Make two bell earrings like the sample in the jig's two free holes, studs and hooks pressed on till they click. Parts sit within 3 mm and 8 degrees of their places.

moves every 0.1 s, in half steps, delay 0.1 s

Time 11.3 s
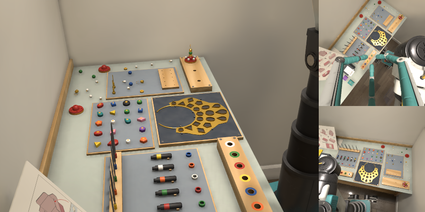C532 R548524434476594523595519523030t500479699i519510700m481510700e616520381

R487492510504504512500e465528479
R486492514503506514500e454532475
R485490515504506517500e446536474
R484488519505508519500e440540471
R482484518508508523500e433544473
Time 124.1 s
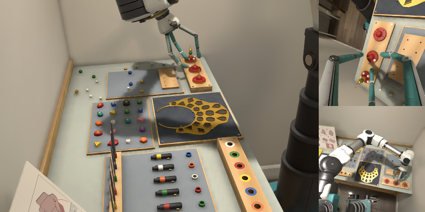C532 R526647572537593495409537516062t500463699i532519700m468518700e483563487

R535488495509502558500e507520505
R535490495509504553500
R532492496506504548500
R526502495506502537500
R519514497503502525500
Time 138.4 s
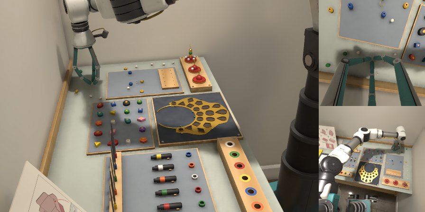C532 R434654552509600499473501404008t500491699i510506701m491505700e481561479

R609486529506550459500m505497498e514522545
R605488530508550458500i499500500m502500500
R601492528511550457500m499502501
R585492524511544461500
R555494514
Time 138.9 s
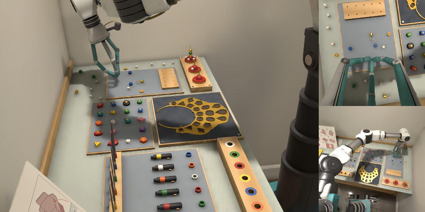C532 R459651558538592495442519421004t500491699i507507700m493503699e484564487

hold
R511496500502504496500
R503496497
hold
hold
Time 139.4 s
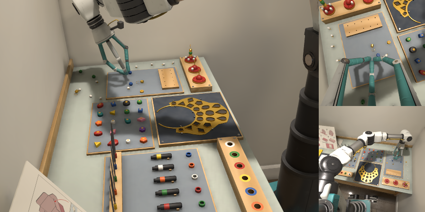C532 R462651559543590494439524425004t500491699i507507700m493504699e484565489

R505496498
hold
hold
R497482492506508502500t500497500i503499500m497502500
R489468485511520505500t500492500i508502500m492505500
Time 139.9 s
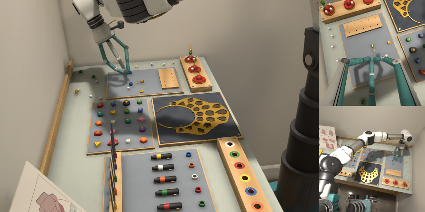C532 R462651559543590494438524425005t500491699i507507700m493504699e484564489

R471462471520544508500t500492500
R456470458529564514500
R445480449534582518500
R443490444537594520500
R443494444535602521500
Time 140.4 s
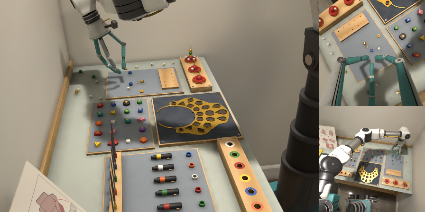C532 R452646552531595496411528464021t500483699i514509700m485508699e480559479

R445498445532606522500e491484442
R446500448527608524500e492480445
R446502448524608525500e491474447
R444504447521606524500e492464451
R444508447516602524500
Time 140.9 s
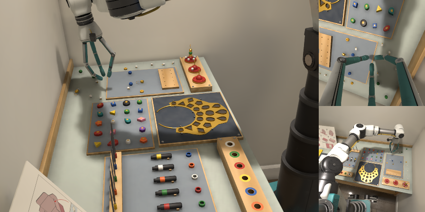C532 R439647541513599498409513540021t500483699i514509700m485508699e478552466

R447518450511590520500
R454524455508576518500
R469534470504552512500
R486538481501532509500
R496528494500516504500
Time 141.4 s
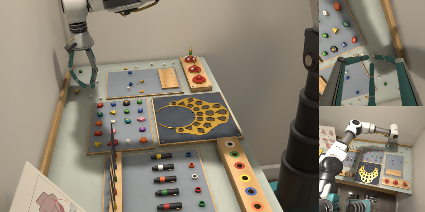C532 R429653534501600500439501579021t500483699i514509700m485508699e478549461

R502516496
hold
hold
hold
hold
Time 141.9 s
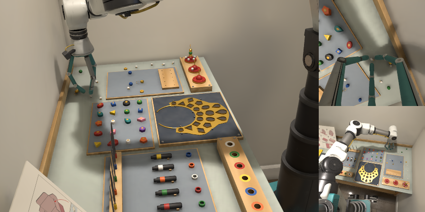C532 R429655533500600500441500581021t500483699i514509700m485508699e478550461

R508504501
R512512503
R514522503
R512528503
R510526502
R508522501
